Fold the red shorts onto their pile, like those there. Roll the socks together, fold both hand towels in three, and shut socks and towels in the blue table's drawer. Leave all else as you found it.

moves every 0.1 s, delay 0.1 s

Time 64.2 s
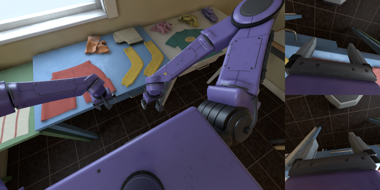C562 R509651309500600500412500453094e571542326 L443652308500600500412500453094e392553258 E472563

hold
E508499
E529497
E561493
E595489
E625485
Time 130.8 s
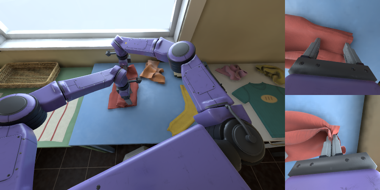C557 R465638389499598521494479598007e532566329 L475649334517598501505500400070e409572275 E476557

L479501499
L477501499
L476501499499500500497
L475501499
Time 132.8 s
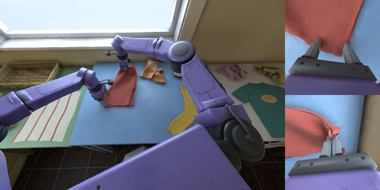C557 R465638389499598521494479598007e532566329 L437650332518598501506500400070e388570262 E476557

L482491498500500496500
L483486497500500495500
L485483497500500496500
L487482497500500496500
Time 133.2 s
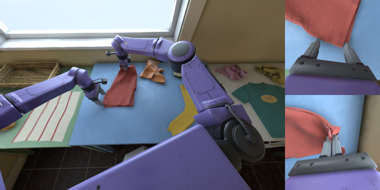C557 R465638389499598521494479598007e532566329 L432647331522597501506500400070e385570258 E476557

L489484497500500497500
L492487497500500497500
hold
hold
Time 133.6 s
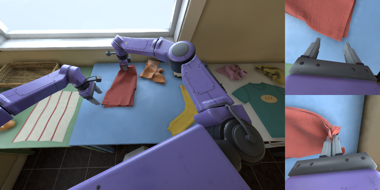C557 R465638389499598521494479598007e532566329 L429642330525597501506500400070e382568255 E476557

hold
hold
R500498497 L499499500
R500495493499500500500 L498498500501501499500
R501491488 L497496499
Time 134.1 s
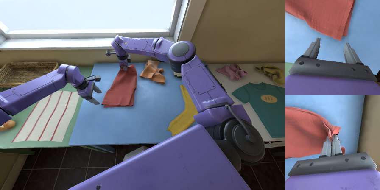C557 R465638389499598521494479598007e532566329 L428642330526597501506500400070e382568255 E476557

R501489483 L496495498501502499500
R501486479498500500500 L495494497501503499500
R501485476 L494494497501503499500
R501484475 L494493497501503498500
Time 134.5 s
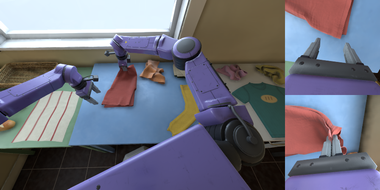C557 R465633383499598520494480598007e536562329 L427640330527596502503501400070e381568253 E476557

R501483474498500500500 L493493497501503498500
R501483474 L493493497501503498500
R500483474 L493493497501504499500
R500482474 L494494497501504499500
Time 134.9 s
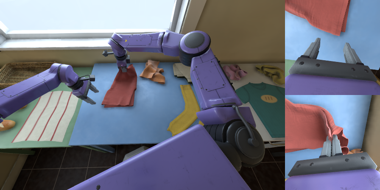C557 R466629376499598519494481598007e540558329 L425638329529596502500502400070e380567251 E476557

R500481474 L494493498501503498500
R501480474500500499500 L494493498502503498500
R501480474501500499500 L493493498502503498500
R501480474 L493493497
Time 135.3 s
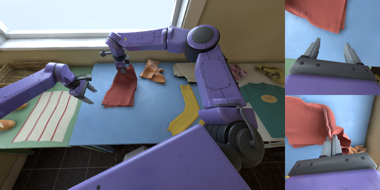C557 R466622366499598519494481598007e544552328 L423636328531595503496504400070e378567249 E476557

R501481474501500500500 L493493497501503499500
R501484474 L493493497501503498500
R501487475501500500500 L494493497501504498500
R500491475502500500500 L493493497501503498500
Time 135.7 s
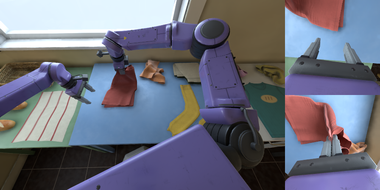C557 R466617358499598520494480598007e547548327 L420634327533594503493506400070e377566247 E476557

R500495476504500500500 L493493498501503498500
R500501476507500500500 L493493498501503498500
R501507477509500501500 L494493498501503499500
R501513478511500501500 L494493497501503499500
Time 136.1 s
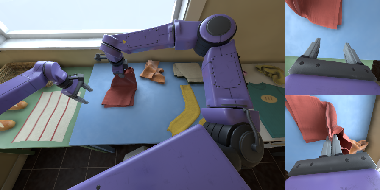C557 R466616352499597525494475597007e548546326 L418632326535594503490507401070e376566246 E476557

R501517478512500501500 L494493497502503499500
R500520478512500500500 L493493497502504498500
R500520478512500500500 L493493497
R500520478512500501500 L493493497501504498500
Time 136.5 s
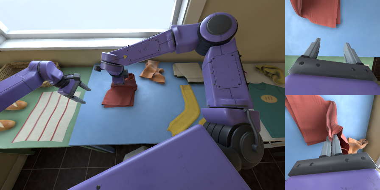C557 R466622344498592539495461592007e547544325 L416629325536593503486509401070e375565244 E476557

R500520479512500501500 L493494497501503498500
R501519479510500501500 L494493498501503498500
R501519479509500500500 L494493497501503499500
R500518479508500500500 L493493497501503499500
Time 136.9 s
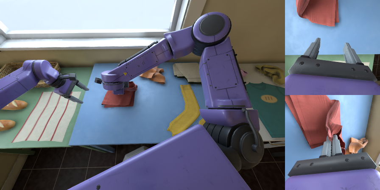C557 R466628337497587550495450587007e542544325 L414627325538592503483510402070e374565242 E476557

R500518479508500500500 L493493497501503499500
R500519479508499500500 L493494497501503498500
R501519479508500501500 L494493497501503498500
R501519479508500501500 L494494497501504498500
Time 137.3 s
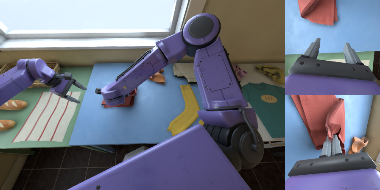C557 R466634331497582557495443582007e535545324 L412625324540592503479512403070e373564241 E476557

R501519479508500501500 L494493498501504498500
R500518481508500500500 L494494498
R500517483507500500500 L494494498501503499500
R500514486506500500500 L495495498501502499500
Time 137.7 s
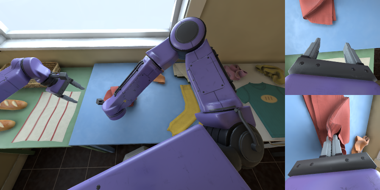C557 R467640325497577564496436577007e526547322 L410623323541591502476513404070e373564240 E476557

R500511489 L496496498
R500506493 L498497499
R501503496501500500500
hold
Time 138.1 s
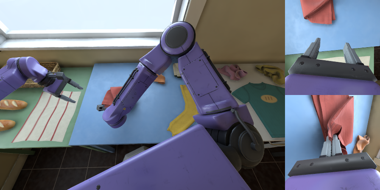C557 R466643322496575567496433574007e522548321 L409622323542591502475514404070e373564239 E476557

hold
R500500500
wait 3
R500502497502500500500
R501504494504500500500
R501508490506500501500
